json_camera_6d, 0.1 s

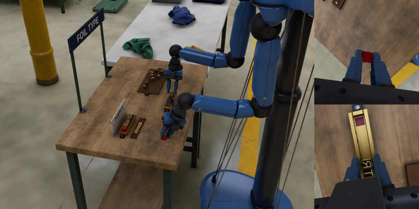R 81 -71 2074, -9 97 20, -96 -14 23, 29. L 38 138 1721, -37 69 62, 92 17 36, 21. Base. Camera 1171, -2 -82 -57
{"right": {"position": [0.081, -0.071, 2.074], "rotation": [-0.255, 0.175, -0.951, -0.962, -0.141, 0.232], "gripper": 0.029}, "left": {"position": [0.038, 0.138, 1.721], "rotation": [-0.144, -0.708, 0.691, 0.917, 0.168, 0.363], "gripper": 0.021}, "base": [0.000, 0.000, 0.000]}

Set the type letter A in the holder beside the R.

{"right": {"position": [0.074, -0.092, 2.083], "rotation": [-0.364, 0.183, -0.913, -0.919, -0.232, 0.320], "gripper": 0.029}, "left": {"position": [0.038, 0.138, 1.721], "rotation": [-0.144, -0.708, 0.691, 0.917, 0.168, 0.363], "gripper": 0.000}, "base": [0.000, 0.000, 0.000]}
